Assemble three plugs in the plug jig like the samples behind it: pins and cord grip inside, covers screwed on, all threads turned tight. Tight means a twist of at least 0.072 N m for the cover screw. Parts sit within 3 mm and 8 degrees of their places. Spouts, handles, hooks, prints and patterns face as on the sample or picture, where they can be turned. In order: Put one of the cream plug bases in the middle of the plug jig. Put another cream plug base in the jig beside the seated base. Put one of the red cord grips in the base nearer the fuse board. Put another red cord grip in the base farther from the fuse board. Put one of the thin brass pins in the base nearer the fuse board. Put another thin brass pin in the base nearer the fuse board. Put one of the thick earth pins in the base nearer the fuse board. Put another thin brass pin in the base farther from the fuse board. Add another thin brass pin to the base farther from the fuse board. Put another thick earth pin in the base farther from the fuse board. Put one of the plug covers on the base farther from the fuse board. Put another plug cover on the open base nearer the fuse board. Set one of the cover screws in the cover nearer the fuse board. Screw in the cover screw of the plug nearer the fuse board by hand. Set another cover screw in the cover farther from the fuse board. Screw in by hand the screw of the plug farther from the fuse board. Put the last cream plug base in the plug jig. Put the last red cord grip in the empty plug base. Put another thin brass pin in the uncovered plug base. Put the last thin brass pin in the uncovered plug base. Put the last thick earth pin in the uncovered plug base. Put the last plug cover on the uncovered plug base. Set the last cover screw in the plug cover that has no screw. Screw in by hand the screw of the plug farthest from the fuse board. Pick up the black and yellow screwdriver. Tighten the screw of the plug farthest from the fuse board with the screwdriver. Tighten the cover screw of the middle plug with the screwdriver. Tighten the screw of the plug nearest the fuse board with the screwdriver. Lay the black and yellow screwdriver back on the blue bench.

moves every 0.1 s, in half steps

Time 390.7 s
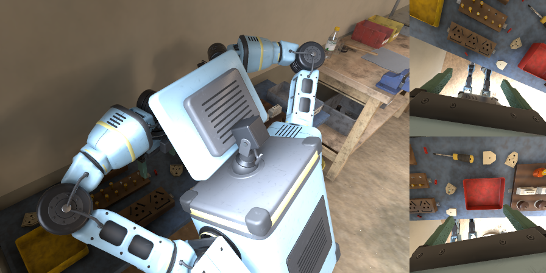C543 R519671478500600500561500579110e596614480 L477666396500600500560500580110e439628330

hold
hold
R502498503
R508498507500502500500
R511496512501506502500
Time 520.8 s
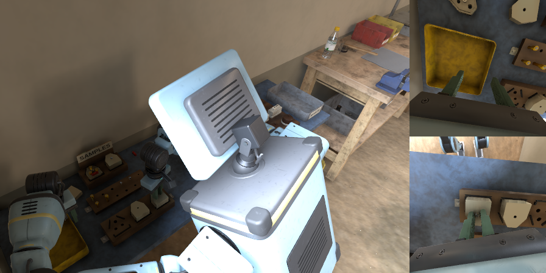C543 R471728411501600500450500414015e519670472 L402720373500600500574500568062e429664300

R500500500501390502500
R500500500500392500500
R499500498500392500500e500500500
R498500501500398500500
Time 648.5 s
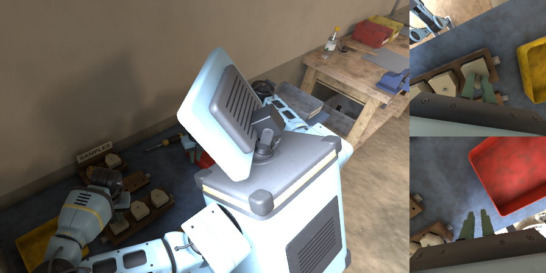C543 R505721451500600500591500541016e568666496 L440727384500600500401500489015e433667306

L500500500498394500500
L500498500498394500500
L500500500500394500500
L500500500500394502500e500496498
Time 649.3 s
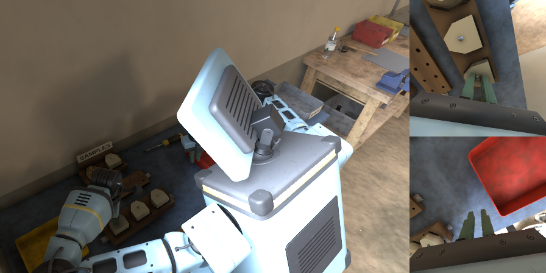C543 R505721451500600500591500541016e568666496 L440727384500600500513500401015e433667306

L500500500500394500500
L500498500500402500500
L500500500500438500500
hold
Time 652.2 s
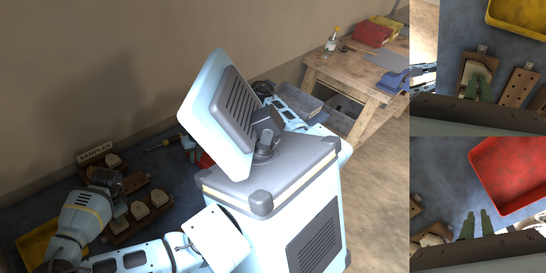C543 R505721451500600500591500541016e568666496 L440727384500600500431500572007e433667306

L500500500500606500500
L500500500500606500500
L500500500500606500500
L500500500500604500500e500498498
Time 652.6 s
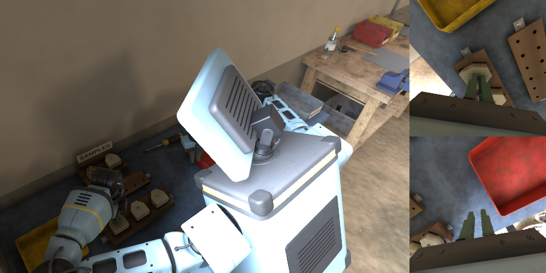C543 R505721451500600500591500541016e568666496 L440727384500600500513500599007e433667306

L500500500500604500500
L500500500500606500500
L500500500500606498500
L500500500500606498500e498496500
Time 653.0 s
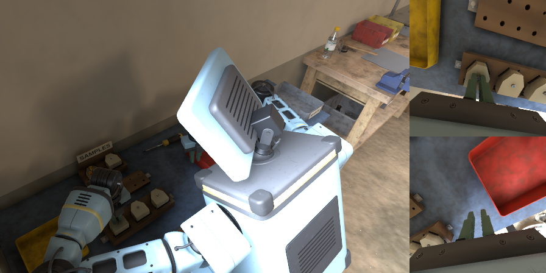C543 R505721451500600500591500541016e568666496 L440727384500600500579500561007e433667306

L500500500500606500500
L500500500500600500500
L500500500500562500500
L500500500500522500500
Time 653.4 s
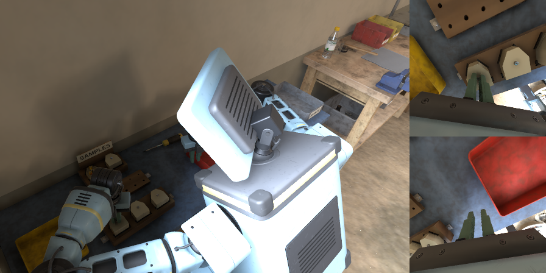C543 R505721451500600500591500541016e568666496 L440727384500600500600500509007e433667306

hold
hold
L500500500500500500510
L500500500500500500508
hold
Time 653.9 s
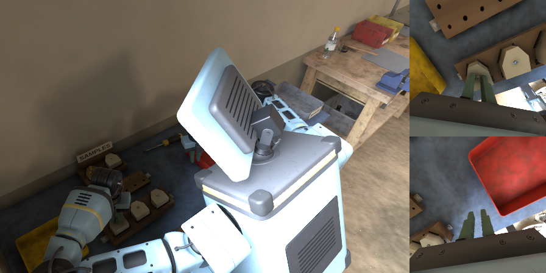C543 R505721451500600500591500541016e568666496 L440727384500600500600500508015e433667306

hold
hold
hold
R500488500 L500488500
R500472500 L500472500500496500500
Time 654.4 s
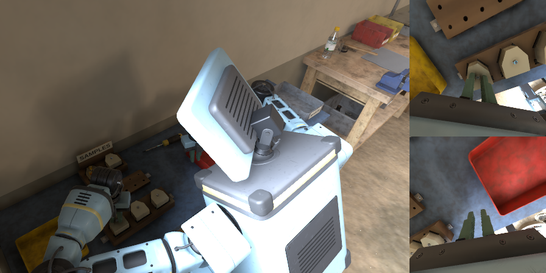C543 R505719451500600500591500541016e568666496 L440725384500600500600500509015e433667306

R500452500 L500452500500478500500
R500440500 L500440500500458500500
R500446500 L500434500500446500500e504476501
R500464500 L500436500500444500500
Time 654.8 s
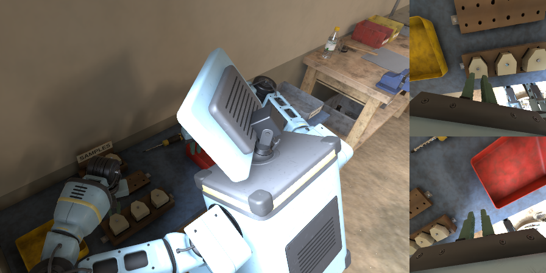C543 R505709451500600500591500541016e568660496 L440714383500600500594500535015e433663306

R500482500 L500450502500458500500
L500470502500474500500
L500488500500488500500
hold
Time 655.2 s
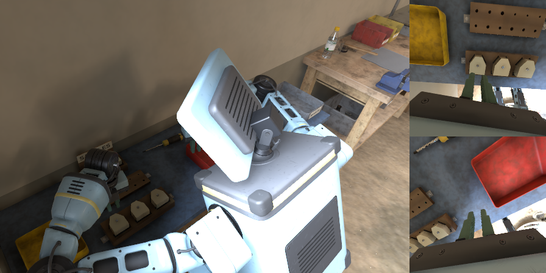C543 R505706451500600500591500541016e568659496 L440706383500600500584500555015e433661306

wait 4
R502502500
hold
hold
hold
B500499500
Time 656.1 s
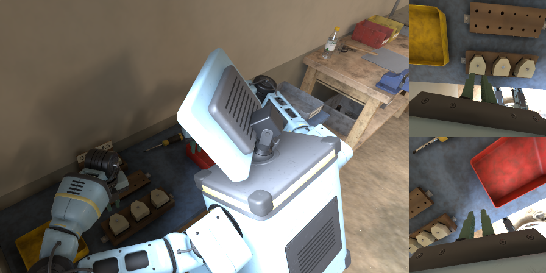C543 R505707451500600500591500541016e568659496 L440706383500600500584500555015e434661306

B501495500
B501489500
R501500504 B501483500
B502478500
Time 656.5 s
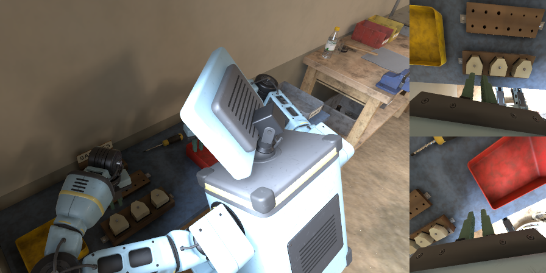C543 R507707453500600500591500541016e571659499 L442707386500600500584500555015e436661309

B503473500
B503469500
B503467500
B503465500
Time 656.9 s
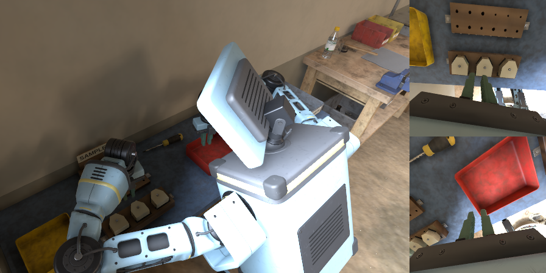C543 R516707464500600500591500541016e579659508 L452707396500600500584500555015e445661319

B503464500
B503465500
B503466500
B503468499
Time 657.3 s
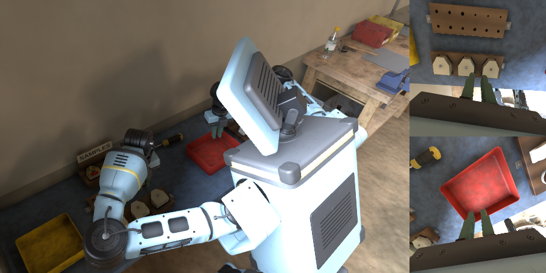C543 R526707474500600500591500541016e590659520 L461706406500600500584500555015e456661330

B503471499
B503475500
B502479500
B501484500
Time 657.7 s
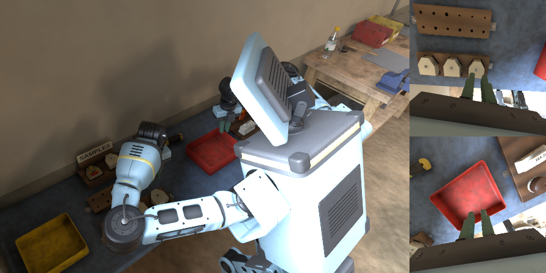C543 R535707484500600500591500541016e598659528 L470706416500600500584500555015e463661339

B501490500
hold
hold
hold
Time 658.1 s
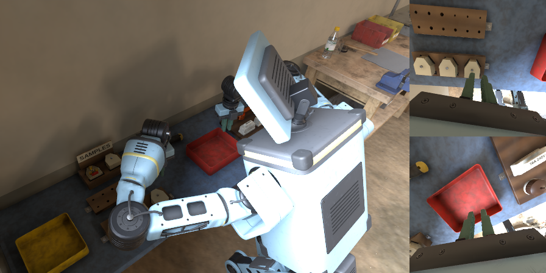C543 R536707486500600500591500541016e600659530 L472706418500600500584500555015e465661341

hold
hold
hold
hold
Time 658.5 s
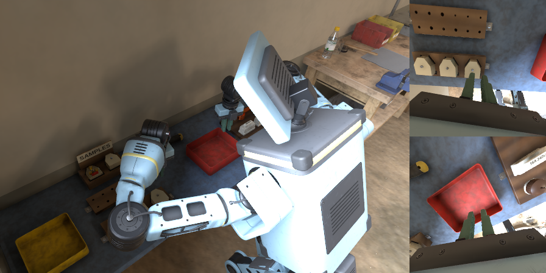C543 R536707486500600500591500541016e599659530 L472706418500600500584500555015e465661341

R504494501 L499494504500498500500
R514488507 L502488514502492501500
R537496522 L504496540507480504500
R560510534 L505510567511466510540
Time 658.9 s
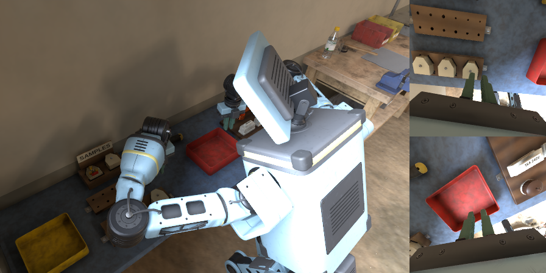C543 R540705488500600500591500541016e603659532 L472705422498600503580500561015e464660344

R579520544 L506520589512456514540
R587522548 L507522599512448515540
R589520547e605514523 L506522604513446517540e487478602
R589520547e610512517 L506522604511444520540e492478614
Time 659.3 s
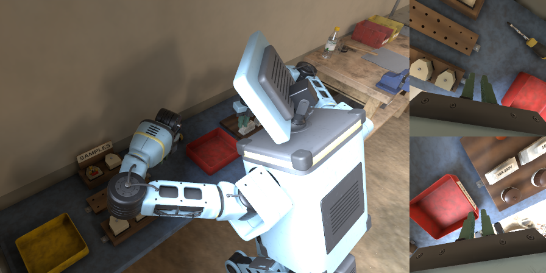C543 R556709496500600500591500541016e624663538 L473709440487599508557501582015e460656363

R583522543e601514507 L505522602510444522537e503480623
R572524537 L505524600508444523500
R543522524 L505522600506446523500
R519520512 L504520598504446524500
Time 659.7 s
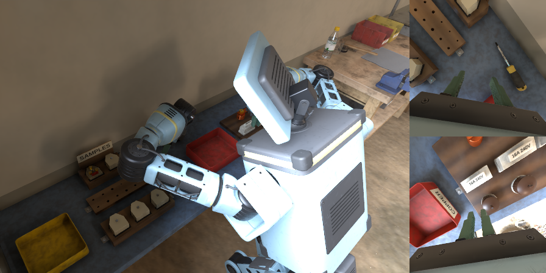C543 R573715505500600500591500541016e642666539 L475715465466594504514501599058e463653391

R505514503 L504522596502444522500
L506520596500446523500
L508520587497450519500
L508518579494454518500
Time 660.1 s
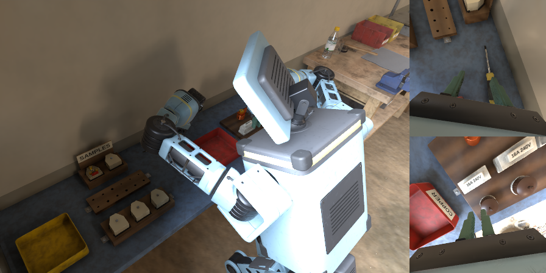C543 R574716506500600500591500541016e643667539 L476719483454588490478500598058e476656420

L505518569494460516500
L505522561495466514500
L504524548497472511500
L503526526498484507500
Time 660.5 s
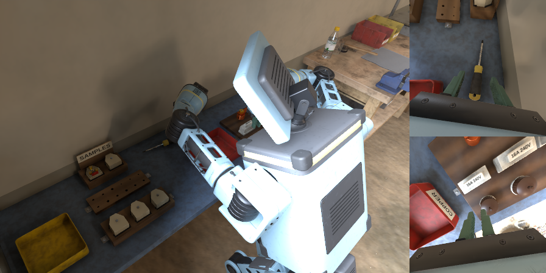C543 R574716506500600500591500541016e643667539 L478724497451582472451500587058e493664439

L500524506
L498516499
hold
hold
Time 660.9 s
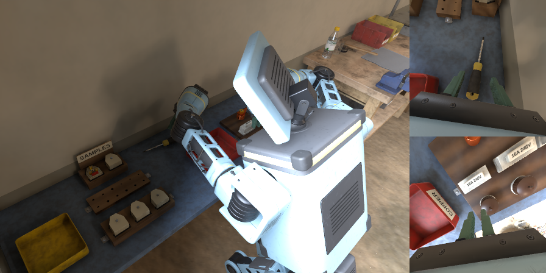C543 R574716506500600500591500541016e643667539 L478728499451581469447500585058e495667441

hold
hold
hold
L500508500
L500518500
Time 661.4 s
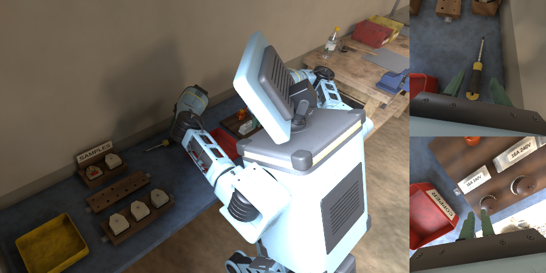C543 R574716506500600500591500541016e643667539 L478728499451581469447500585058e495667441

L500530498
L500538498500498500500
L500538500
L500534500
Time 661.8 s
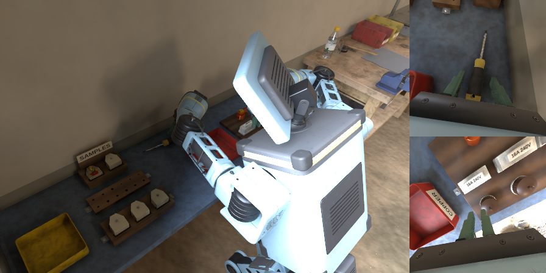C543 R574716506500600500591500541016e643667539 L479736499451581469446500584058e496672442

L500528500
L500520500
L500510500
hold
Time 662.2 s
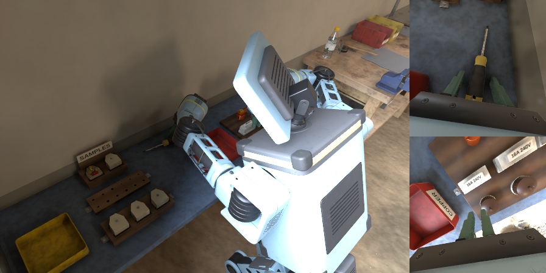C543 R574716506500600500591500541016e643667539 L478740499451581469446500584058e497675442

hold
L500500500500500500460
L500500500500500500460
L500500500500500500460
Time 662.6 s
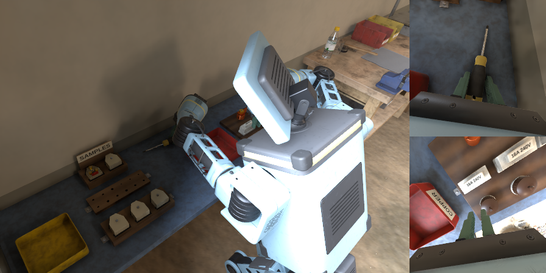C543 R574716506500600500591500541016e643667539 L478740499451581469446500584033e497675442

L500500500500500500465
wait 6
L500490500
L500476500
L500452500
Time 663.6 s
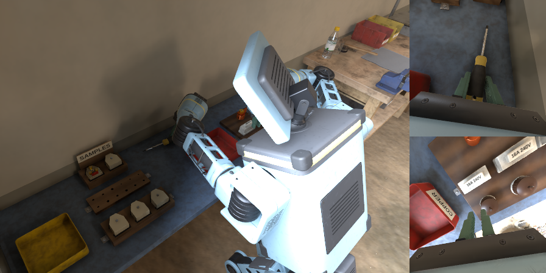C543 R574716506500600500591500541016e643667539 L478738499451581469446500584033e496673442

L500434500
L500416500
L500408500
L500412500e505442495
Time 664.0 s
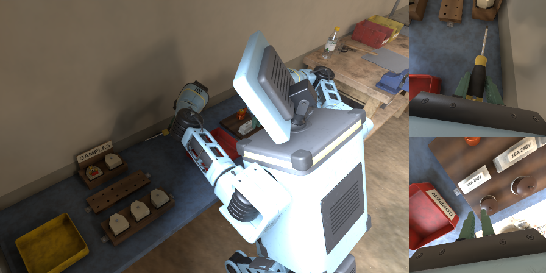C543 R574716506500600500591500541016e643667539 L478721499451581469446500584033e495663440

L500426500e510442498
L500446500e508462498
L500468500e505480497
L500484500
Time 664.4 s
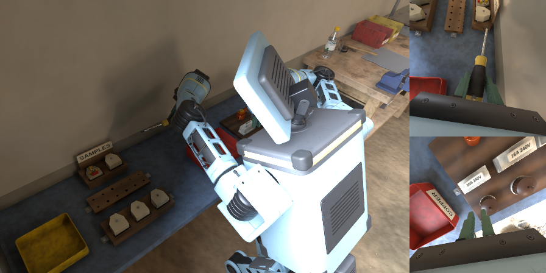C543 R574716506500600500591500541016e643667539 L478708499451581469446500584033e496654440

hold
L500500500
hold
R500498500
R502490500
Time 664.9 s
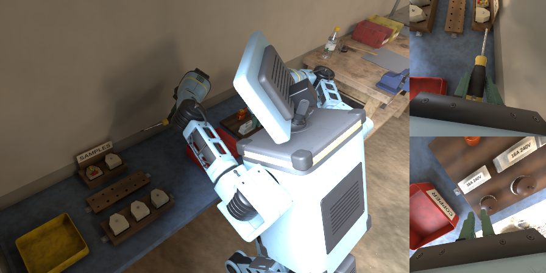C543 R574716506500600500591500541016e643667539 L478708499451581469446500584033e497654440

R506478500
R520466499
R534460497
R532466498
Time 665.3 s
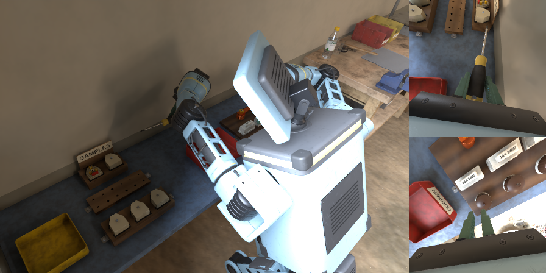C543 R579709505500600500591500541016e647664538 L478708499451581469446500584033e497654440

R522478498
R510490499
hold
hold
B500502503
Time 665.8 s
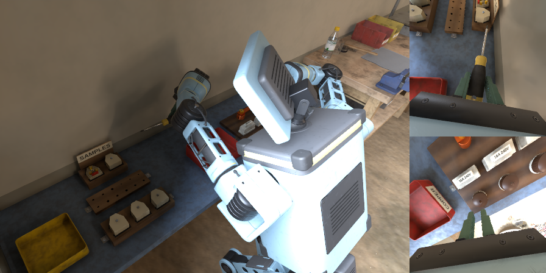C543 R581707505500600500591500541016e650663538 L478708499451581469446500584033e497654440

B500506513
B499511528
R498498499 B498517542
R498498498502500500500 B497523554
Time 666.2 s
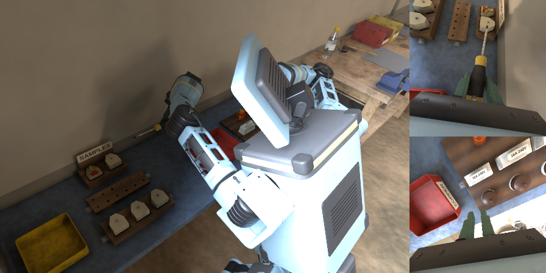C543 R570707501500600499588500548016e637663538 L468708487453581465440500580033e491654428

B497527563
B496529569
R500500498 B496530572
B496530572
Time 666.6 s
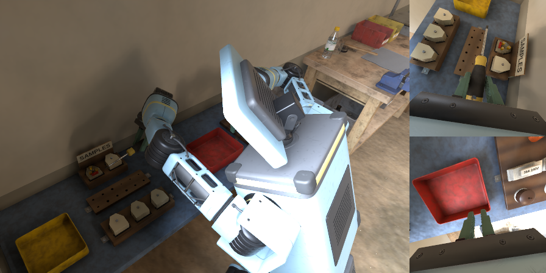C543 R546707485500600500578500562016e600663532 L448708454460581458427500568033e480654396

B496528569
B497525563
B497522553
B498517542
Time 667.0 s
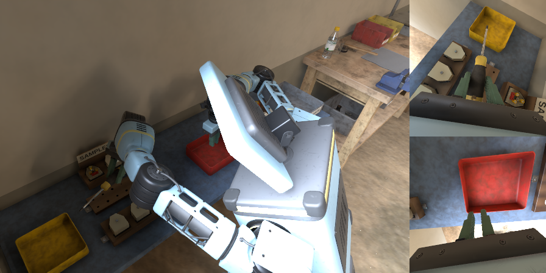C543 R521707461500600500563500578016e568663521 L432708409470581450414500551033e476654364

B499512528
B500506514
hold
hold
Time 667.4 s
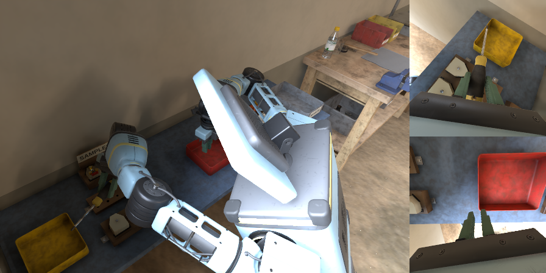C543 R515706454500600500558500581016e559663517 L430708397473581448411500546033e476654355

hold
hold
hold
hold
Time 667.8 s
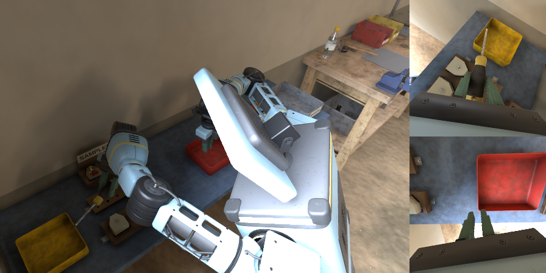C543 R516706454500600500559500581016e559663517 L430708398473581448411500546033e476654356

hold
L500486500
L502472501
L507450504507500498500e508460492
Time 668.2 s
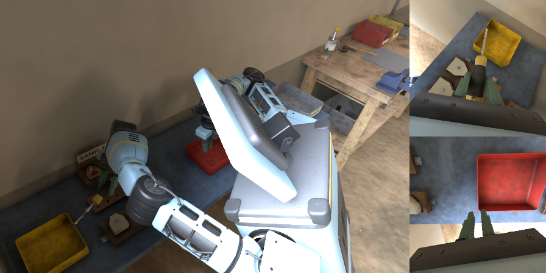C543 R516707454500600500559500581016e559663517 L430705398473581448411500546033e476653355

L512436508515500492500e509450484
L522436510527500485500e498456464
L530446513539500480500e489464443
L528450510543498479500
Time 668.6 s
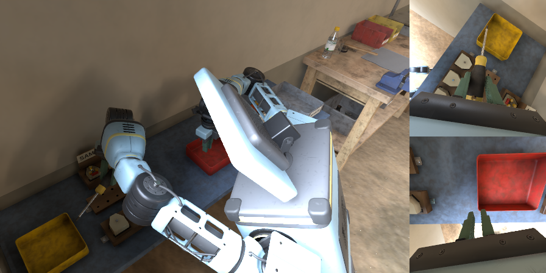C543 R516707454500600500559500581016e559663517 L435692400481592465411500546033e476643348

L525456507544496477500
L515458506543490479500
L503466503543482481500
L494472500540474484500
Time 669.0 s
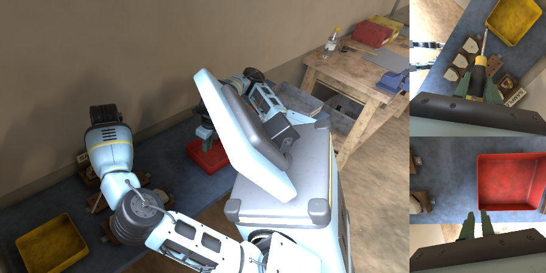C543 R516706454500600500559500581016e559663517 L438683401498600496408500539033e473641334

L488476497537468487500
L485480494534464491500
L482486491531462494500
L481490486528460497500
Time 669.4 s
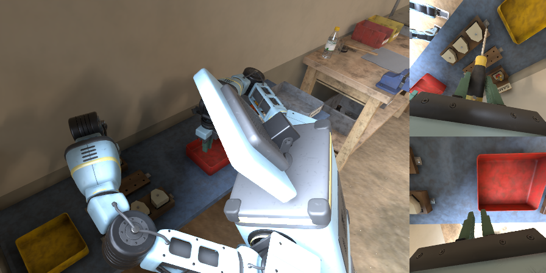C543 R516707454500600500559500581016e559663517 L435679400503597523401500514033e471644322

L484492483527460499500
L487494480527458501500
L488496478524456503500
L492496477522456504500
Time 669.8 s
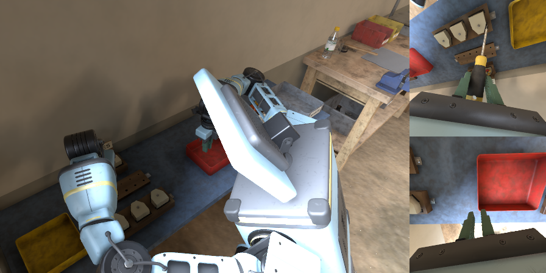C543 R516707454500600500559500581016e559663517 L432678396492591541402500482033e471646306

L494498476521456506500
L499502475521454508500
L501504473518454509500
L505504474516454509500
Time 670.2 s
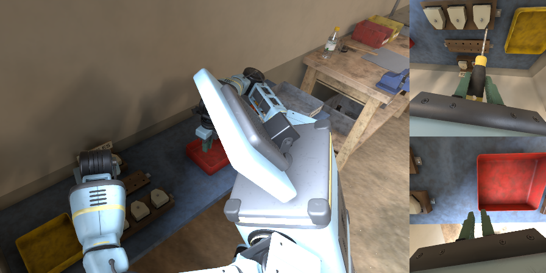C543 R516707454500600500559500581016e559663517 L431678390471583548413499450033e474647292

L508506473516454511500
L511512474513454512500
L513516475513454514500
L517522478512454516500
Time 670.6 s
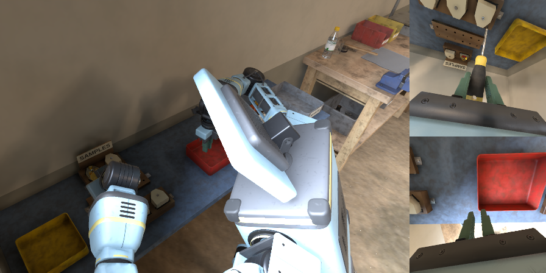C543 R516707454500600500559500581016e559663517 L434680385448574543435499424033e478646285

L521528479514460518500
L519530485512474516500
L513530491507486510500
L505526495503494505500
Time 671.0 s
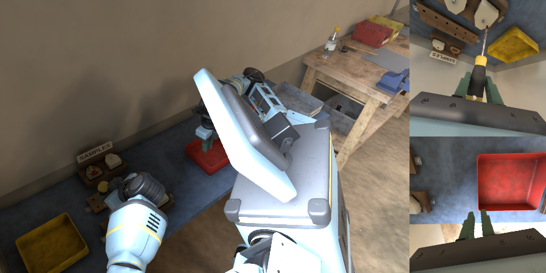C543 R516707454500600500559500581016e559663517 L437686382433564537452500412033e477649283

L502520499
L500516500
L500512500
hold
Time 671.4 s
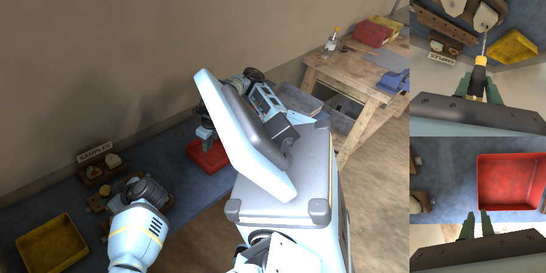C543 R516706454500600500559500581016e559663517 L438689381431563537453500412033e477650283

L498510499
hold
hold
L498494501
L499482504e503484505
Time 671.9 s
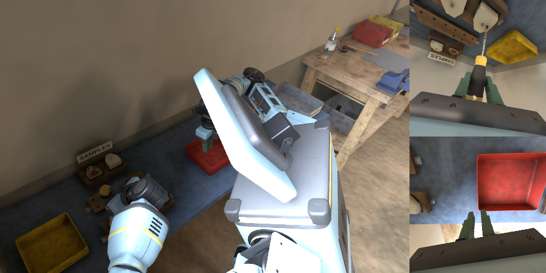C543 R516707454500600500559500581016e559664517 L438689381432563536453500412033e477651283

L504480516e499480512
L511492522
L508502517
L502508507
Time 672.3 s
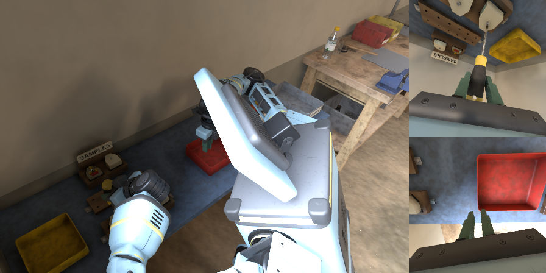C543 R516707454500600500559500581016e559663517 L439687385432563536453500412033e476648287

L500508500
L501508498
L500508500
L500508500
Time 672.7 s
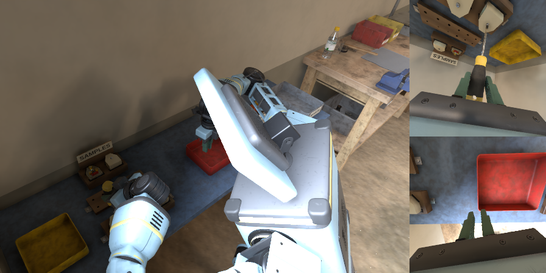C543 R516706454500600500559500581016e559663517 L439689385431563537453500412033e476649287

L502504501500498500500
hold
hold
hold
